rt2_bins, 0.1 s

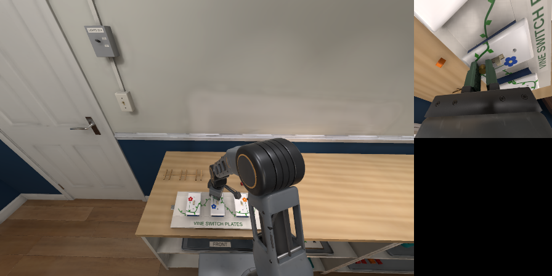R 414 117 71, 0 0 -100, -92 40 0, 14. Base. Camera 26 167 730, 80 0 -60, 1 -100 0

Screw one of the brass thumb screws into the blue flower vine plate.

0 128 128 128 128 128 128 178 128 128 128
